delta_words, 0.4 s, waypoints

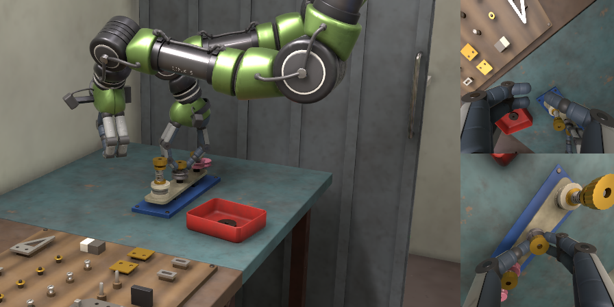R -98 484 1464, -17 98 -7, -92 -18 -35, 18, tips 0 -17 143, 12 18 146, -12 18 146. L -221 407 1266, 0 100 0, -41 0 91, 19, tips 0 19 130, 12 -17 130, -12 -17 131. Base. Camera 560, 1 30 95, 100 -2 0

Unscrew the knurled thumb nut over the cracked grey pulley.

R left 4 up 2 away 2 ccw 64 close 15t500540473i500465481m500465481 L right 0 open 1t500500500i500499500m500500500 B500500500
